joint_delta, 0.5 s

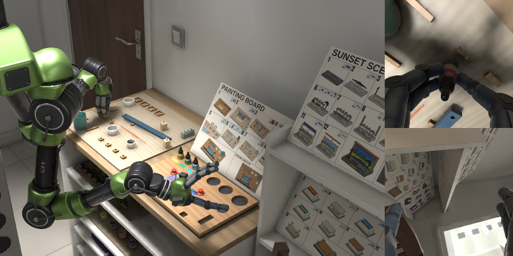R joints 46 -20 141 1 -58 -1, 397 -549 1040, 68 -69 24, -17 17 97, 126, tips 0 -75 146, 12 74 147, -12 74 147. L joints 11 13 115 -14 -93 -160, 537 334 866, -4 -3 -100, 81 58 -5, 16, tips 0 18 144, 12 -15 146, -12 -16 146. Torso joints 531. Base. Camera -435 -1418 1952, 55 66 -51, 77 -64 1

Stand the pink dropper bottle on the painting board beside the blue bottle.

Rt500500500i500500500m500500500 L387548580422353543485t500492497i500507498m500506498 B500500500
